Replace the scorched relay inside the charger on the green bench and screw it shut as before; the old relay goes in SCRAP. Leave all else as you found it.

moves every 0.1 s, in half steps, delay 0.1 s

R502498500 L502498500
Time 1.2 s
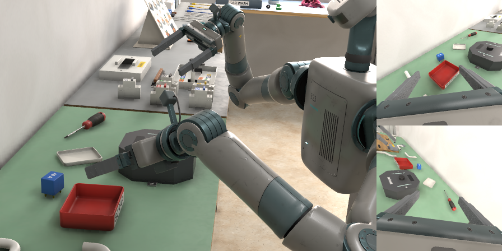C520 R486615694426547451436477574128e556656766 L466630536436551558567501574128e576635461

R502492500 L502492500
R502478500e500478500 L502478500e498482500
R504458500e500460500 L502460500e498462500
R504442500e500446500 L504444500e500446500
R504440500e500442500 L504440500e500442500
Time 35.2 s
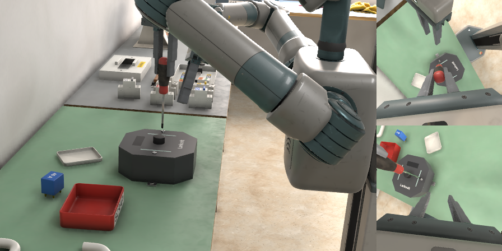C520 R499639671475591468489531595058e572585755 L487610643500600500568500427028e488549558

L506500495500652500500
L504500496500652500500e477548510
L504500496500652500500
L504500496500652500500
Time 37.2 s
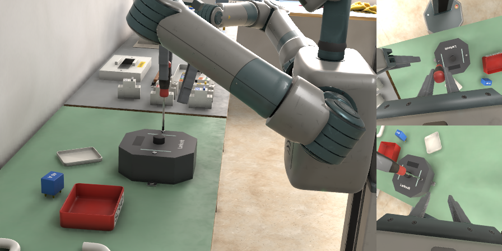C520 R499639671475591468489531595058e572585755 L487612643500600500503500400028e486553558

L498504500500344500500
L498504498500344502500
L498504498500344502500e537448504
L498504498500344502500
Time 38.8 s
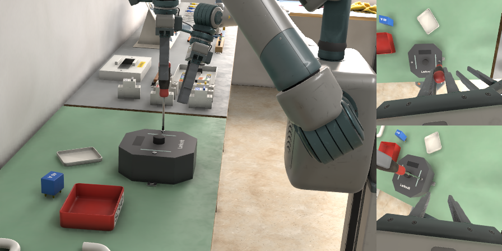C520 R499639671476591468490531595058e572585755 L487612642500600501468499595028e518521565

L504482498496444500500e522494516
L502478498498520500500e460522482
L500482498500584500500e422542463
L498490498502626500500
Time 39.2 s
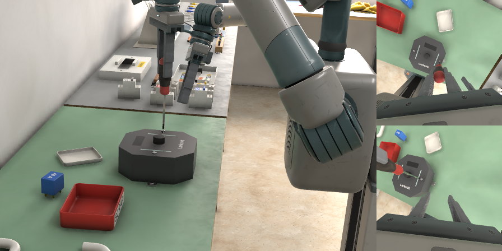C520 R499639671475591468490531595058e572585755 L487609642500600500478500597028e517522565

L496496498502644500500
L500498500500650500500
L502498502500652500500
L504498502500652500500e441554488
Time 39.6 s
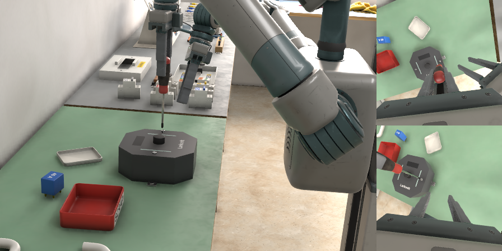C520 R499639671475591468490531595058e572585755 L486609643500600499556501583028e504530560

L502498500502652500500
L502500500502652500500
L504500500502652500500
L504500500500652500500e456556500
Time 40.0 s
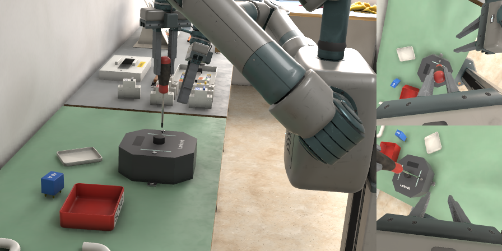C520 R499639671475591468490531595058e572585755 L486609643500600500597500524028e496539558

L504500500500650500500
L504500498500648500500e472540505
L504500498500644500500
L504498498500644500500
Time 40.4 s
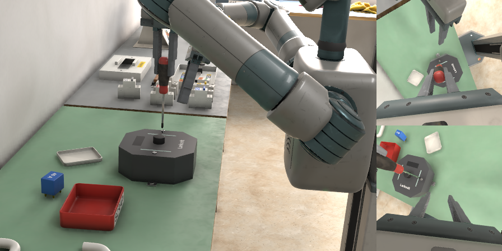C520 R499639671475591468490531595058e572585755 L487610643500600500584500446028e490546558

L506500497500646500500e473548507
L506500497500650500500
L504500496500652500500
L504500496500652500500e477548508
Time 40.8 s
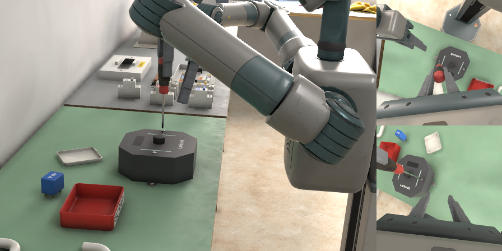C520 R499639671475591468490531595058e572585755 L487610643500600500508500400028e486553558

L504500496500652500500
L504500496500652500500
L503500494500650500500
L502506496500628502500e490524505
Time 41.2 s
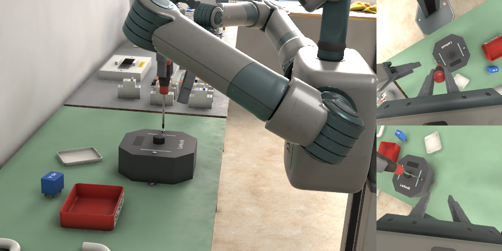C520 R499639671475591468490531595058e572585755 L487610643500600500440500420028e482561559

L502514496500598502500e496508498
L502514496500560502500e502496498
Le500498500
L502506498500512500500
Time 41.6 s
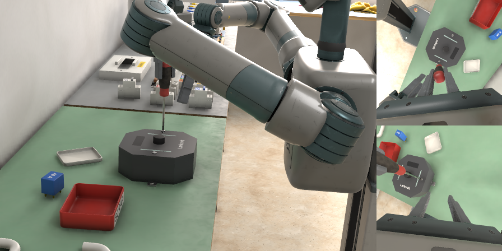C520 R499639671475591468489531595058e572586755 L487612642500600500412500453028e482561559

hold
hold
L502504498
L502504498500482500500
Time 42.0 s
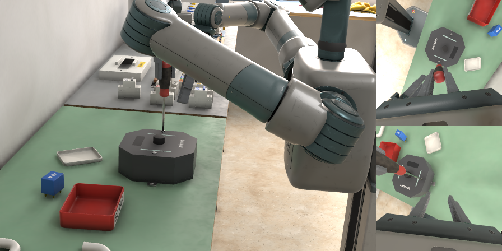C520 R499639671475591468489531595058e572585755 L487612642500600500411500455028e482561559

L502504498500438500500
L502504500500394500500
L502504500500364500500e518464496
L502504500500350500500
